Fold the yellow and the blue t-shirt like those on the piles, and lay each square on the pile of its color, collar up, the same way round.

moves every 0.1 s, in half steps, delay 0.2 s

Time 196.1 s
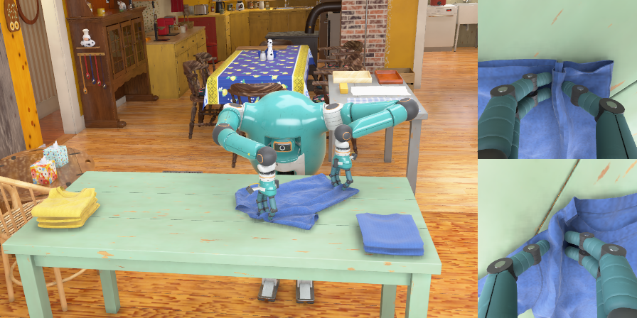C521 R519718671499600501456499590016t500483644i512516645m488516645e478657733 L598717728499600501556501417008t500512643i512487645m488487644e668644750

Rt500508497i500493498m500493498 L502504499t500500501i500501501m500501501
Rt500504499i500496500m500497500 Lt500501501i500500501m500499501
R502506499t500501501i500498501m500499501 L502506499t500502501i500499501m500499501
R502508499t500500501i500500501m500500501 Lt500503501i500498501m500498501
Rt500499501i500501501m500501501 Lt500503502m500498502
Rt500499501 Lt500503502i500497502m500497502
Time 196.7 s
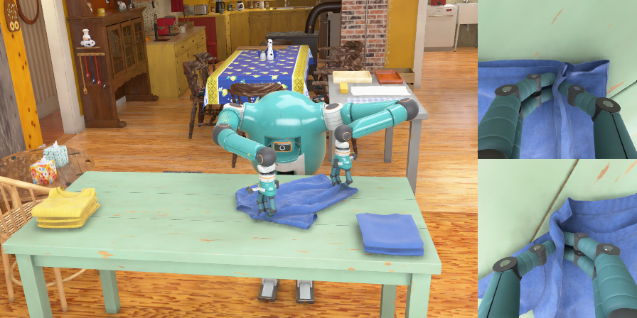C521 R519718671499600501456499590003t500490643i512510644m488510644e478657733 L598717728499600501556501417002t500510643i512490644m488490644e668644750

R500508500 Lt500503502
Rt500501500i500499500m500499500 Lt500504502i500496502m500496502
Rt500507498i500494499m500495499 L500506500t500499500i500500501m500500501
Rt500513494i500489496m500490496 Lt500494498i500504499m500504499
Lt500491496i500506498m500506498
Rt500515493i500488495m500488496 Lt500490496i500507498m500507498
Rt500516492i500486494m500487495 L502504499t500486493i500511496m500511496
Rt500517491m500486494 Lt500484492i500512495m500512495
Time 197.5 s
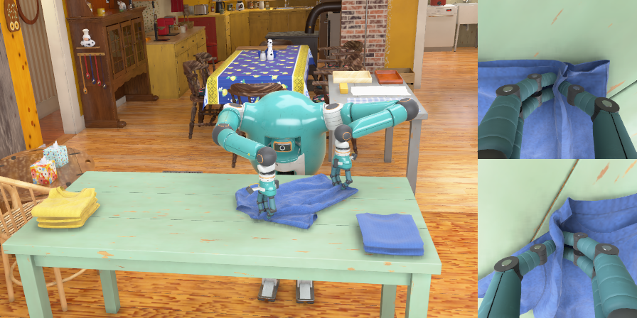C521 R519718671499600501456499590002t500490643i512509645m488510644e478657733 L598717728499600501556501417000t500508643i512491645m488491644e668644750

Rm500486494 L502506499t500483491i500513494m500513494
R502506499 Lt500483491i500513494m500513494
L502506499
R500508500
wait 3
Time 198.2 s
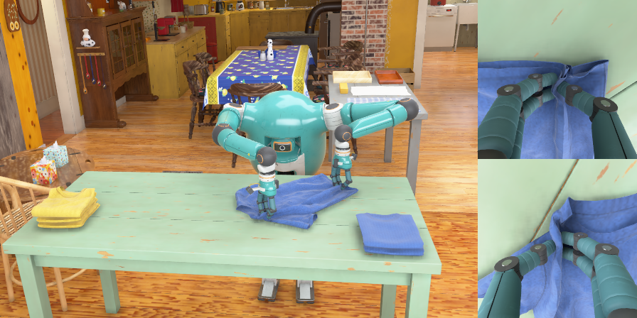C521 R519718671499600501456499590002t500490643i512509645m488509645e478657733 L598717728499600501556501417000t500507643i512492644m488492644e668644750

hold
R500502497 L502502499
R500498497 L502496499
R500490500499500498500 L500488497
R498480501 L499480498
R497474500 L499474498497500500500
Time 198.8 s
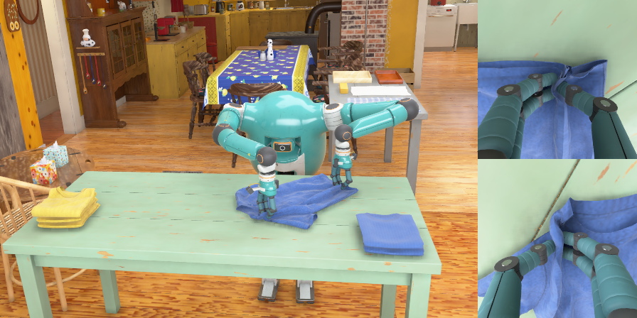C521 R519718671499600501456499590002t500490643i512510645m488509645e479657733 L598716728499600501556501417000t500507643i512492644m488492644e668643750

R499470498499500498500 L500472500
R497466500496500498500 L499466498498500497500
R497462500496500498500 L499462496498500497500
R496456498496498498500 L498458494496500498500
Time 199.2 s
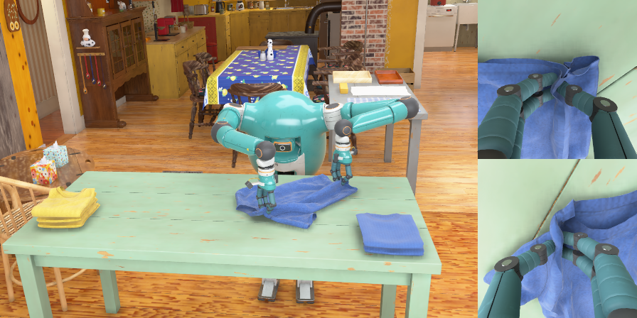C521 R519712671501600500456500590002t500490643i512510645m488509645e477655733 L598710728500600500556500417000t500506643i512492644m488492644e669642751

R494452499496500498500 L498454494496502498500
R491450501495502496500 L497450492495502496500
R490448500495502496500 L497448490495504496500
R486448500495502496500e480470507 L495446486495506496500
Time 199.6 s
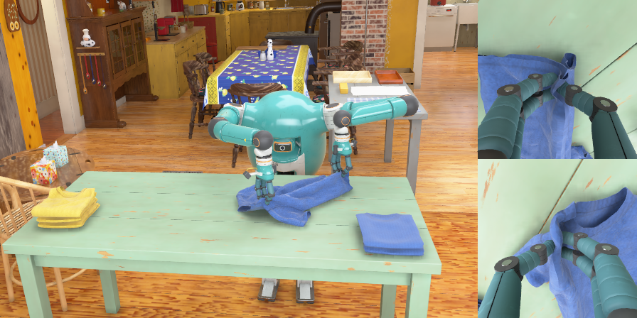C521 R518702671502600496456504590002t500490643i512510645m488509645e474650734 L598701726502600496555496417000t500506643i512492644m488492644e668640752

R484448502494504495500e475468513 L496448483494506495500
R480446502494506495500 L495448479494506495500i500513494e484484487
R478448503493506497500 L494448477494508495500
R478446503492508496500 L493448476492510496500
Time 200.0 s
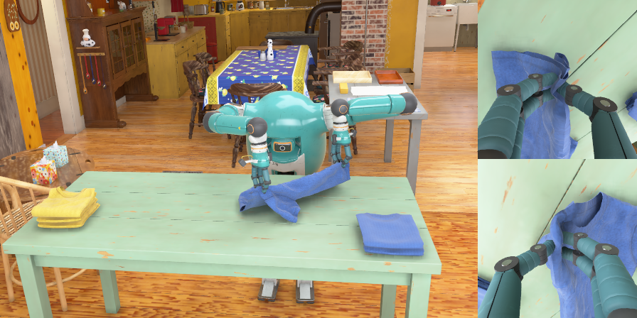C521 R514690671506599492458510590002t500490643i512510645m488509645e469644736 L597689723505600492551490415000t500506643i512492644m488493644e666637750

R475450503492508496500 L492450474492510496500
R473450504492508496500 L490450473492508496500
R473452504492508496500 L492450471492510496500
R475450503492508496500i500485494 L491452470490510497500
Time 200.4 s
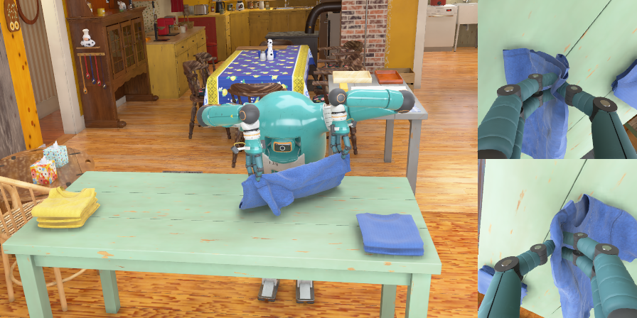C521 R509678671508599485464517592002t500490643i512509645m488509645e463638739 L596677717508599486545484412000t500506643i512492644m488493644e662634747

R475450503492508496500 L490452468490510497500
R474454501490510497500 L490454468491510494500
R474456501492510499500t500518491 L488456469489510495500
R474456501492508499500 L487456468490510497500
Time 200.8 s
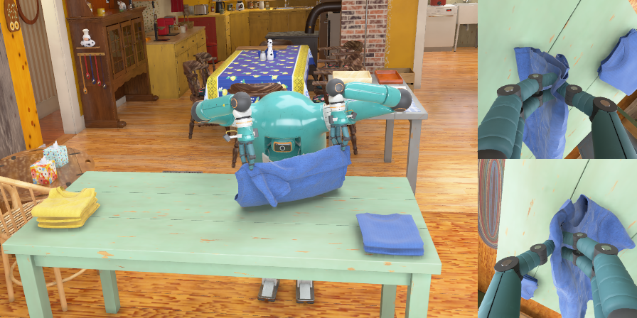C521 R503667671510597478471524593002t500490643i512509645m488509645e458634742 L594666710509597479537477410000t500506643i512492644m488493644e658631743

R476458500490508497500 L490460468492510499500e481484491
R486474500i500485493m500486494 L493476480494506499500e488486496
hold
L500500500
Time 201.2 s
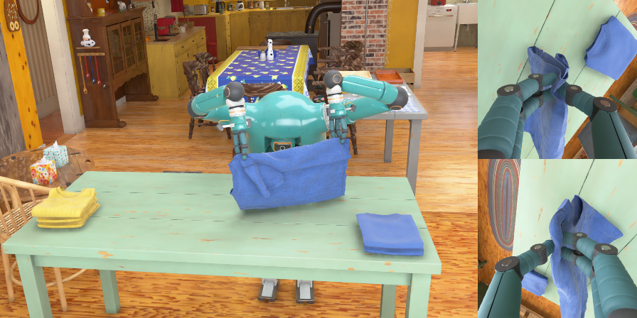C521 R498658671510595471477530592002t500490644i512509645m488509645e454631745 L591657703509595472530470409000t500506643i512492644m488493644e653628740

hold
hold
hold
R487478499494504499500 L492478486496506498500e488482501
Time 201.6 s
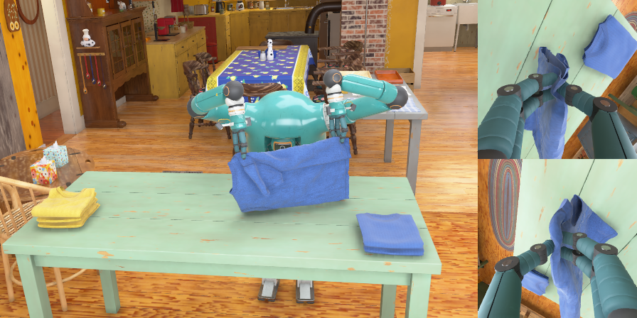C521 R498658671510595471477530593002t500490644i512509645m488508645e454630746 L591657703510595471530470410000t500506643i512492644m488493644e653627740

R476456500492508499500 L485458469490510497500e478474496
R468450500490510497500 L479452461488512496500t500484491e473478490
R469456498489512498500t500519490 L482456457490512497500e472482488
R471458494490512500500 L481458452490512497500
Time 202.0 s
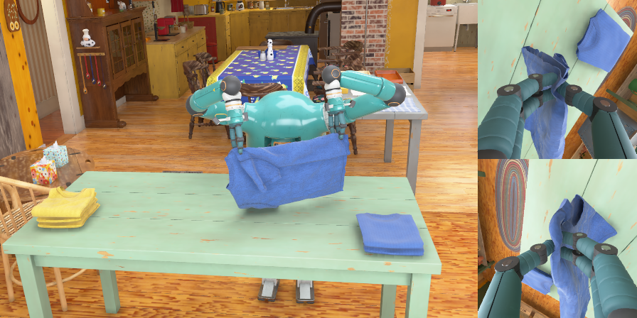C521 R495652671510594467481534592002t500490644i512509645m488508645e452628747 L589651699510594467525465410000t500506643i512492644m488493644e650624739

R471460494490510500500 L481460452489512498500
R471460494490510500500 L480460451489514498500
R471460494489512498500e493480515 L479460449489514498500
R470462492489512498500 L477462447487512499500
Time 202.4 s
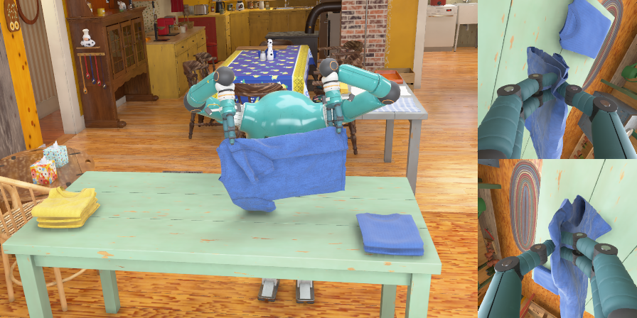C521 R488642670507591459489542590002t500490644i512509645m488508645e450625750 L585641688508591459516458410000t500506643i512492644m488493644e644621736

R470464492488512501500 L476464446487512499500m500513494
R470468489488510501500 L475466447487512499500
R472468488488510501500 L476468449488512501500
R474470487488510501500 L476472449488512501500
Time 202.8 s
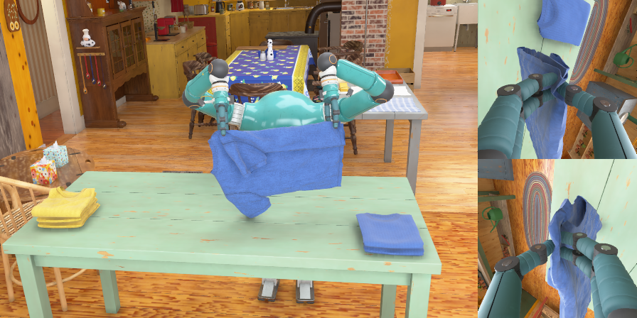C521 R481634668504587451497549587002t500490644i512509645m488508645e449621753 L580633676504587451506451413000t500506643i512492644m488493644e637619733

R474472487488510501500 L475474447487512499500
R472474485488510501500 L474474445487510499500
R474476484490510503500 L474476445488510501500
R476478483490510503500 L475478447488510501500
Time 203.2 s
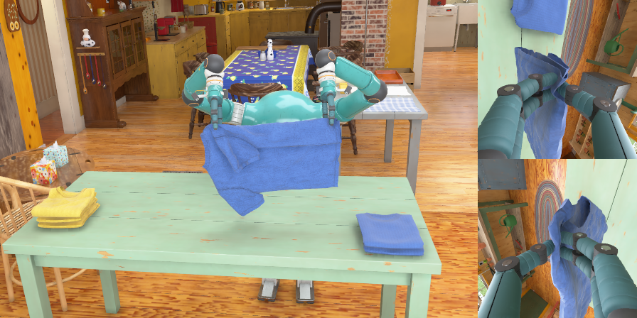C521 R475628664500582443503557582002t500490644i512509645m488508645e448620754 L574626664500583444499444417000t500506643i512492644m488493644e629617730

R477480482490508503500 L476480449488510501500
R477484482490508503500 L475484451488508501500
R480486482490508503500 L476486456490508503500
R483488483491506501500 L479488461491506501500
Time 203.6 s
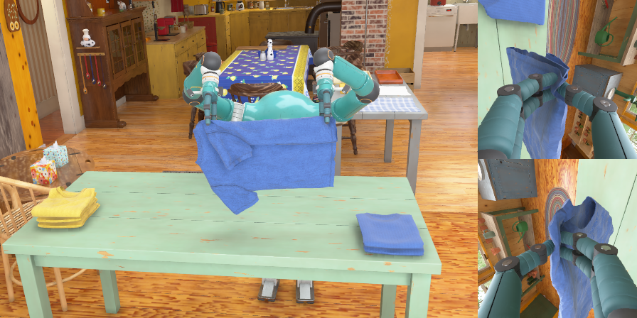C521 R470623660494578437508563577002t500490644i512509645m488508645e449618754 L568621652495578438493437422000t500506643i512493644m488493644e621617728

R485490486494504502500 L483490466491506501500
R486492488494504502500 L486492470493506500500
R490494490494504502500 L488494476494504502500
R493496493 L490494483496502501500
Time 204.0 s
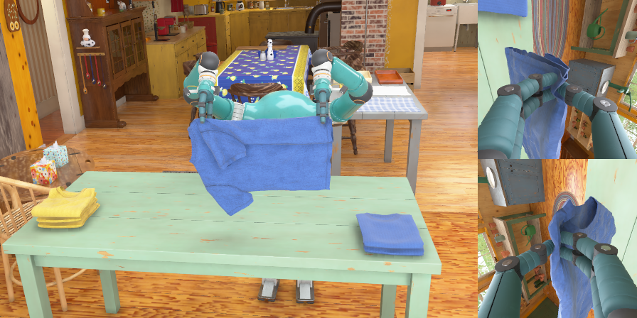C521 R466620656491574433510567573002t500490644i512509645m488508645e450618754 L564619643491574433490433427000t500506643i512493644m488493644e614617726

R494498495497502500500 L494496487496502501500
L497498492
R499498498
hold
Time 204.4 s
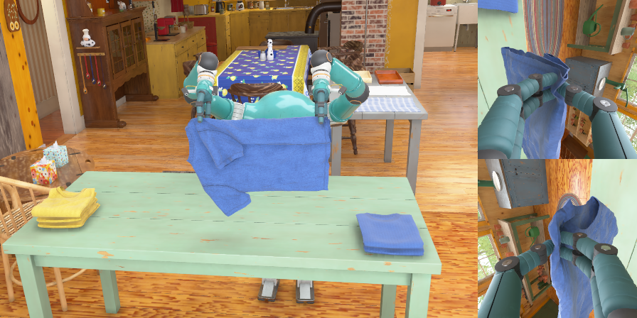C521 R464619655489572432511569571002t500490644i512509645m488508645e450618754 L562618639489572431489430429000t500506643i512493644m488493644e611617726

hold
hold
hold
hold
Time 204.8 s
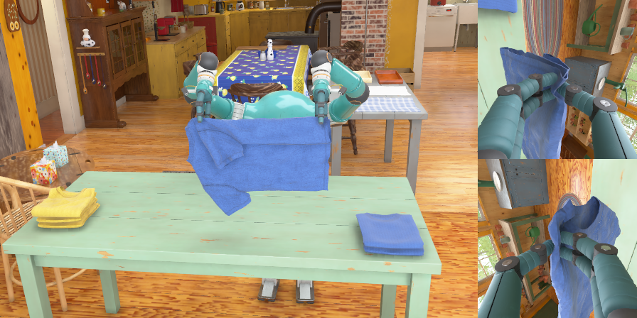C521 R464619654489572431511569571002t500490644i512509645m488508645e450618754 L562618639489572431489430429000t500506643i512493644m488493644e611617726

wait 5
R498506497 L500504497502500499500
R498512494501500502500 L500510493
R497516490503500500500 L497518490503500500500
R499520488 L498522487503500500500
R500524490504500499500 L497524490504500499500
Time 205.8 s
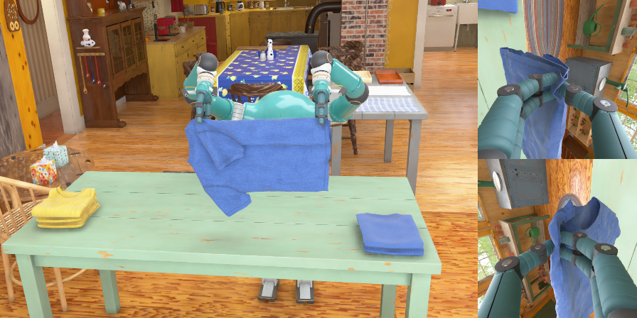C521 R464620654489572432511569571002t500490644i512509645m488508645e450619753 L562619639490572432488431429000t500506643i512493644m488493644e610617725

R498528494504500499500 L498528494504500499500
R500534500506500498500e491508501 L501532502504500499500
R501536509506500498500 L503536510506500498500
R505536524507500500500 L505540524509500499500
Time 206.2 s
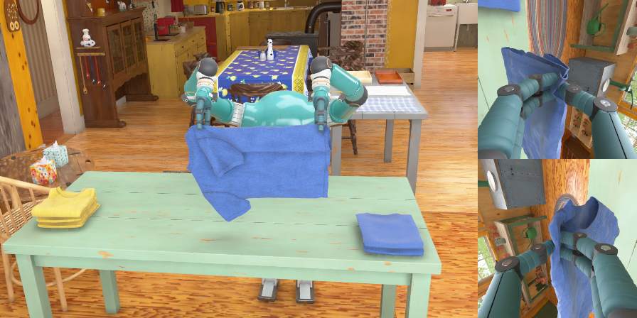C521 R464626652489574434511567573002t500490644i512509645m488508645e451621752 L561625636490574434488433427000t500506643i512493644m488493644e609620724

R504540537509500499500 L505542535509500499500
R506542543510500497500 L507542541509500499500
R507544541510500497500 L508542543512500499500
R508544539509500499500 L509540540512500499500
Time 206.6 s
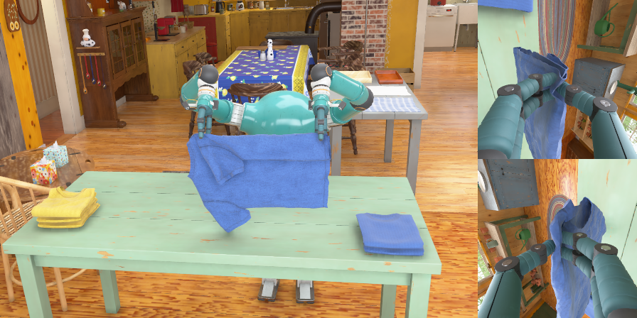C521 R464634657490578438512563577002t500490644i512509645m488508645e445623754 L562633641491578438488437423000t500506643i512493644m488493644e616623723

R506542540509500499500 L508542539509500499500
R506540540510500497500 L506540540509500499500
R506540540510500497500 L507540541512500499500
R506540540509500499500e476504522 L507540541512500499500
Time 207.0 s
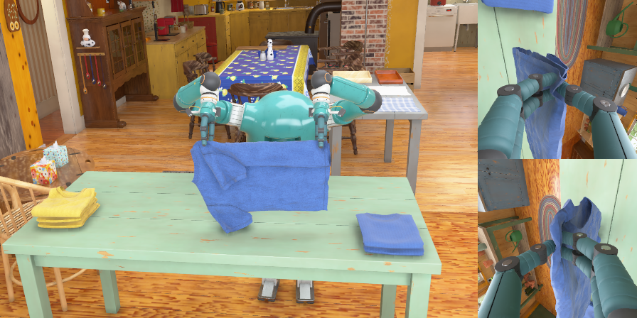C521 R466644666490582444513557581002t500490644i512509645m488508645e437627758 L564643651491582443487443419000t500506643i512493644m488493644e624626724

R507540541509500499500 L507540541509500499500
R507538541510500497500 L508538543509500499500
R506538543510500497500 L508538543510500497500
R507538541509500499500 L507538541510502497500
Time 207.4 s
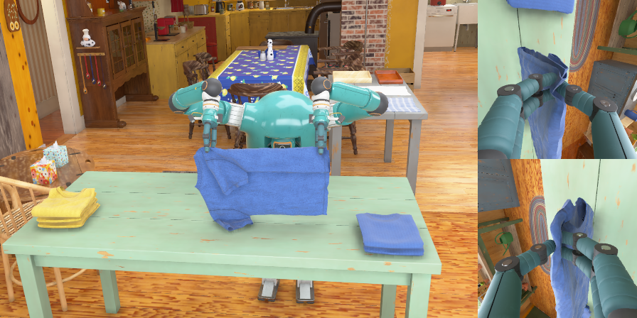C521 R467653675491586449513552585002t500490644i512509645m488508645e432629762 L565652660492586449487449415000t500506643i512493644m488493644e630629725

R506540543509500499500 L507538541509500499500
R508538543509500499500 L508538543509500499500
R506536540509500499500 L507534541509500499500
R502522523506500498500 L505520524
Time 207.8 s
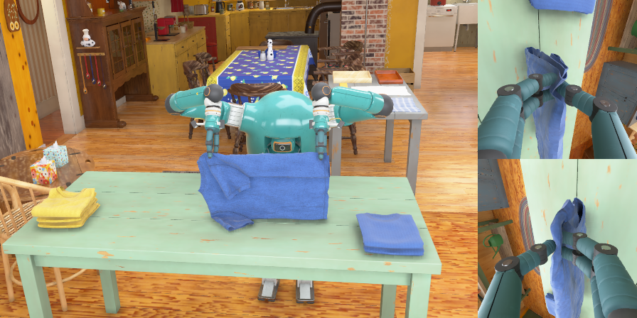C521 R468662685492589455514545588002t500490644i512509645m488509645e428632766 L567661670493589455486455412000t500506643i512493644m488493644e635632726

R500506507 L500508507503500500500
L500500500
hold
R500500500
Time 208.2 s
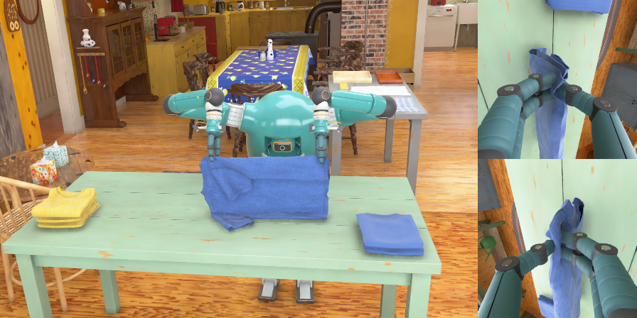C521 R469667691493591459515542590002t500490644i512509646m488509645e425633768 L568666675494591459486458410000t500506643i512493644m488493644e638634727

L500500500
hold
R501504504 L501504504
R504520519504498499500 L504518519502500499500
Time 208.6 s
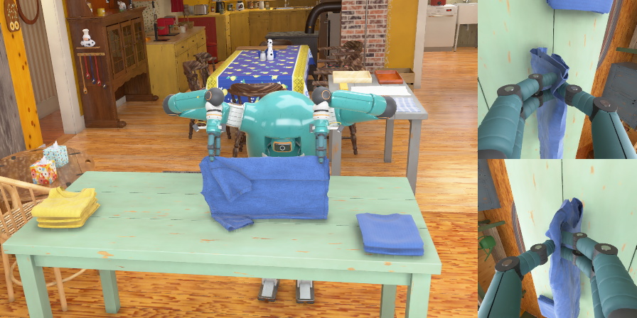C521 R469667691493591459514541590002t500490644i512509646m488509645e425633768 L568665675493591459486459410000t500506643i512493644m488493644e638634727

R507534534506498498500 L504534534506500498500
R507538541506500498500 L506540540509500499500e517506507
R507538541508500497500 L507540541507500500500e520502511
R507540541509500499500 L507540541507500500500e519506509
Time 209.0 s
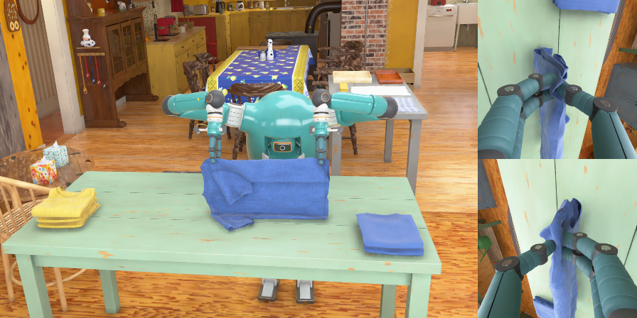C521 R470671695494592461514539591002t500490644i512509646m488509645e424634770 L569670679494592461485461409000t500506643i512493644m488493644e640635727

R507542541507500500500 L507540541509500499500e516512506
R506542540506500498500 L507540541509500499500
R506540540508500497500 L507540541507500500500
R506540540509500499500e490500517 L507540541506500498500
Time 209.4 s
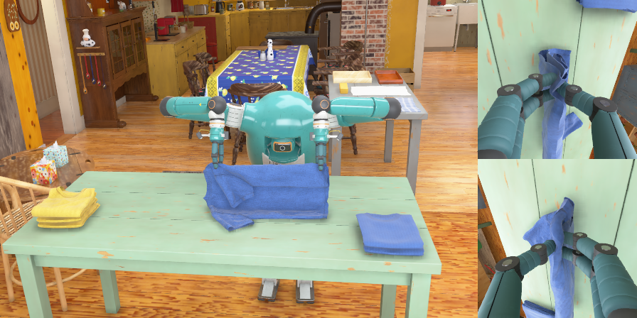C521 R472680704494594466514534593001t500490644i512509646m488509645e420636774 L570679689495594466485466407000t500506643i512492644m488493644e644636729

R507540541507500500500e492500516 L507540541506500498500
R507540541506500498500 L507540541507500500500
R506542540506500498500 L509540540509500499500
R506540540507500500500 L509540540509500499500
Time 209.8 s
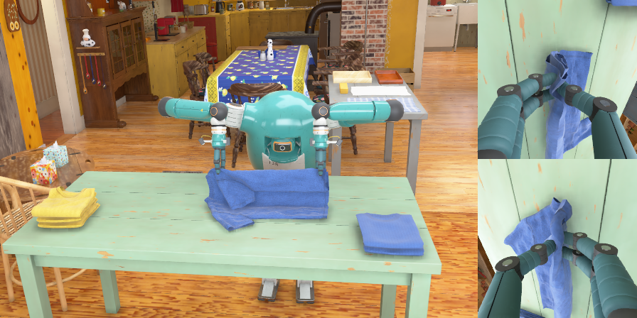C521 R473689714495596471515529595001t500490644i512509646m488509645e418637778 L571688698496595471485470406000t500506643i512492644m488493644e647639730

R507540541509500499500 L508540543507500500500
R507540541508500497500 L508540543506500498500
R506540543506500498500 L507540541506500498500
R504538541507500500500 L506538540509500499500
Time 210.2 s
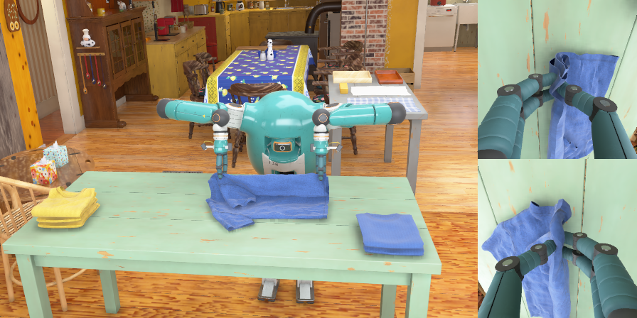C521 R475698723496597476515524596001t500491644i512509646m488509645e416640780 L573697707496597476485476404000t500506643i512492644m488493644e650642731

R507536537507500500500 L508534539509500499500
R505532535507500500500 L507532537507500500500
R504528534506500498500 L506528533506500498500
R505524531506500498500 L505524531506500498500
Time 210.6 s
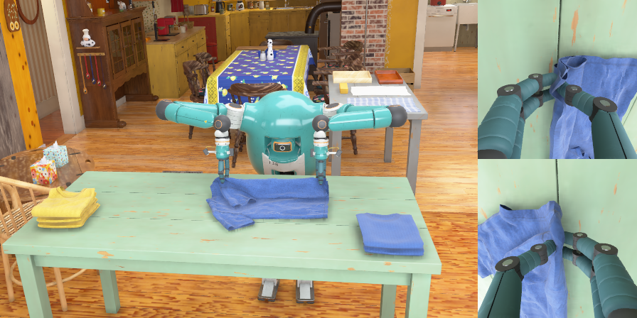C521 R476707732497598481515519597001t500491643i512509646m488509645e414642782 L575705717497598482485481403000t500506643i512492644m488493644e651645731

R504522527506500498500 L504520527504500499500e503504500
R505518521504500499500m500485493 L505518521504500499500e504498502
R503514518504500499500 L504514519504500499500
R502510513 L502510513
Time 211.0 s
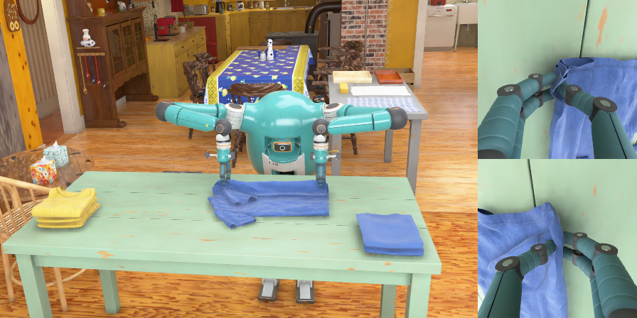C521 R477712739498599486515515598001t500491643i512509646m488509645e413643784 L576711723498599485485485402000t500506643i512492644m488493644e651647731

R501506509 L501506509503500500500
R501504504
L501502502
hold
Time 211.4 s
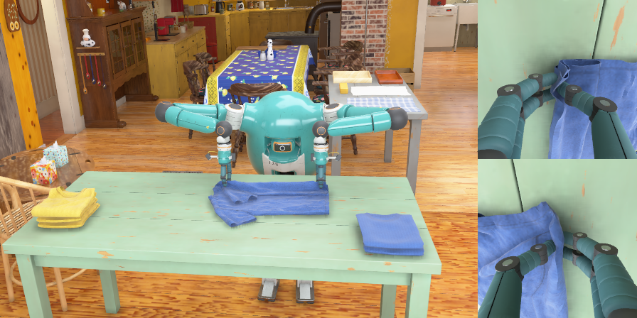C521 R477715742498599487515513598001t500491643i512509646m488509645e413644784 L576713727498599488485488402000t500506643i512492644m488493644e652647732

hold
Rm500486494 L500498500m500513495
R500498500t500511494i500490495m500491496 Lt500491495i500507497m500507497
R500496500t500499500i500501499m500501500 L500496500t500503500i500497500m500497500
R500496500t500492502i500506501m500507501 L500496500t500510502i500493502m500492502
